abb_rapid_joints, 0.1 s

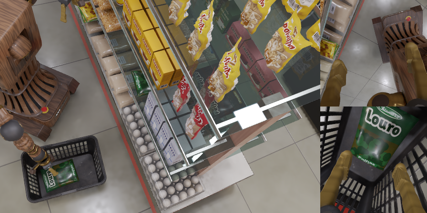R joints 74 25 14 70 -1 9 100, 420 -370 179, 25 -1 -97, -77 60 -21, 71. L joints 172 41 46 119 -34 -87 52, 289 208 839, 0 0 -100, 0 -100 0, 100. Torso joints 21. Camera 859 -657 2030, 0 44 -90, 92 35 17
T_ROB_R: MoveAbsJ [73.7,25.3,14.0,69.9,-1.1,8.7,99.6], vmax, fine, tool0;
T_ROB_R: g_MoveTo 71.3;
T_ROB_L: MoveAbsJ [171.9,40.8,45.7,119.0,-34.3,-87.0,52.3], vmax, fine, tool0;
T_ROB_L: g_MoveTo 100.0;
Set_torso [20.8];

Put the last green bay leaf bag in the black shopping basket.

T_ROB_R: MoveAbsJ [85.8,25.6,7.5,83.5,-5.3,10.9,104.4], vmax, fine, tool0;
T_ROB_L: MoveAbsJ [171.9,40.9,45.7,119.2,-34.3,-86.9,52.4], vmax, fine, tool0;
